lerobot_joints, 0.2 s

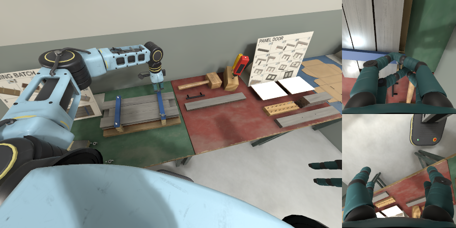R joints 81 121 -62 139 109 -100 -69, 244 -403 290, 0 0 -100, 0 100 0, 112, tips 19 -66 131, 19 66 131, -19 66 131, -19 -66 131. L joints 87 37 -100 74 91 -78 -111, 561 224 120, 0 0 -100, 84 54 0, 0, tips 21 -5 125, 19 -12 132, -19 9 124, -19 15 134. Torso joints 731. Base. Head 16 58. Camera 117 17 617, 51 15 -85, 27 -96 0
{"right_j1.pos": 80.9, "right_j2.pos": 120.6, "right_j3.pos": -61.6, "right_j4.pos": 139.0, "right_j5.pos": 108.9, "right_j6.pos": -99.7, "right_j7.pos": -68.8, "right_grip.pos": 100, "right_thumb_x.pos": 18.6, "right_thumb_y.pos": -65.9, "right_thumb_z.pos": 131.1, "right_index_x.pos": 18.6, "right_index_y.pos": 65.7, "right_index_z.pos": 131.2, "right_middle_x.pos": -18.6, "right_middle_y.pos": 65.7, "right_middle_z.pos": 131.2, "right_ring_x.pos": -18.6, "right_ring_y.pos": -65.7, "right_ring_z.pos": 131.2, "left_j1.pos": 87.2, "left_j2.pos": 37.3, "left_j3.pos": -100.1, "left_j4.pos": 73.7, "left_j5.pos": 91.4, "left_j6.pos": -77.9, "left_j7.pos": -111.1, "left_grip.pos": 0, "left_thumb_x.pos": 20.8, "left_thumb_y.pos": -5.4, "left_thumb_z.pos": 125.4, "left_index_x.pos": 18.6, "left_index_y.pos": -11.8, "left_index_z.pos": 132.3, "left_middle_x.pos": -18.6, "left_middle_y.pos": 8.7, "left_middle_z.pos": 123.9, "left_ring_x.pos": -18.6, "left_ring_y.pos": 14.8, "left_ring_z.pos": 133.7, "t1.pos": 730.8, "forward.pos": 0.0, "left.pos": 0.0, "turn_left.pos": 0.0, "pan.pos": 15.9, "tilt.pos": 58.0}

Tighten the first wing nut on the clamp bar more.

{"right_j1.pos": 80.8, "right_j2.pos": 120.2, "right_j3.pos": -61.5, "right_j4.pos": 138.8, "right_j5.pos": 108.9, "right_j6.pos": -99.8, "right_j7.pos": -68.6, "right_grip.pos": 100, "right_thumb_x.pos": 18.6, "right_thumb_y.pos": -65.8, "right_thumb_z.pos": 131.2, "right_index_x.pos": 18.6, "right_index_y.pos": 65.7, "right_index_z.pos": 131.2, "right_middle_x.pos": -18.6, "right_middle_y.pos": 65.7, "right_middle_z.pos": 131.2, "right_ring_x.pos": -18.6, "right_ring_y.pos": -65.7, "right_ring_z.pos": 131.2, "left_j1.pos": 86.8, "left_j2.pos": 37.1, "left_j3.pos": -99.8, "left_j4.pos": 73.4, "left_j5.pos": 90.7, "left_j6.pos": -77.6, "left_j7.pos": -121.1, "left_grip.pos": 0, "left_thumb_x.pos": 18.1, "left_thumb_y.pos": -20.5, "left_thumb_z.pos": 114.1, "left_index_x.pos": 18.6, "left_index_y.pos": 33.8, "left_index_z.pos": 97.1, "left_middle_x.pos": -18.6, "left_middle_y.pos": 31.3, "left_middle_z.pos": 102.4, "left_ring_x.pos": -18.6, "left_ring_y.pos": -33.8, "left_ring_z.pos": 95.9, "t1.pos": 730.6, "forward.pos": 0.2, "left.pos": 0.1, "turn_left.pos": 0.0, "pan.pos": 16.0, "tilt.pos": 58.0}
